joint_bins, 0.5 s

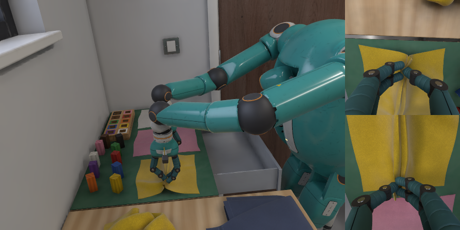R joints 72 9 -39 54 46 -98 45, 554 -13 849, 2 -1 -100, 100 -3 2, 0, tips 0 -17 143, 12 -5 144, -12 -7 143. L joints 81 39 -75 69 -97 79 45, 559 148 849, 2 0 -100, 100 -3 2, 0, tips 0 9 143, 12 -4 146, -12 -5 144. Torso joints 483. Base. Camera 522 912 1415, 0 -91 -41, -99 5 -10

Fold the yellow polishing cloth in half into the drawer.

127 130 129 136 128 125 131 0 128 128 128 128 128 128 128 128 128 130 130 129 132 128 130 131 0 128 127 128 128 129 128 128 129 128 128 128 128 128
